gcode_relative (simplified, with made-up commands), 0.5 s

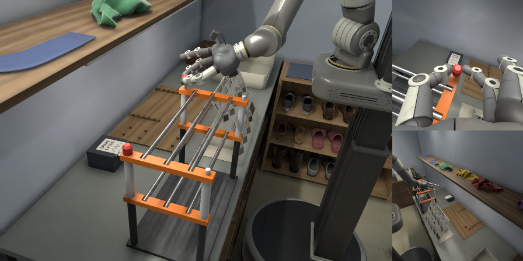R 565 307 378, 84 20 -50, 28 -96 9, 20, tips 0 -23 176, 30 97 175, 0 20 178, -30 97 176. Base. Camera 262 1267 820, 22 -81 -54, -95 -30 5

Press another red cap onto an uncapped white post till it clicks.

G91 G1 X0.6 Y0.5 Z-20.2 A0.0 B0.0 C0.0 S4.5
